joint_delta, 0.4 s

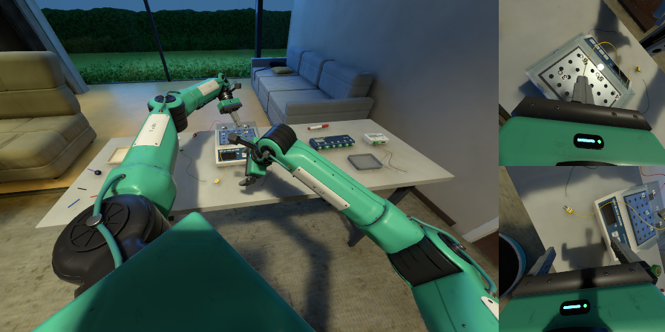R joints 72 -17 -73 88 -119 74 -36, 417 361 123, 6 61 -79, 71 53 47, 110. L joints 93 57 -98 35 -46 109 76, 623 597 119, -9 -68 -73, -99 0 13, 0. Torso joints 515. Camera 117 60 513, 54 50 -67, 68 -74 0

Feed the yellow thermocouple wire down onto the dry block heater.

hold
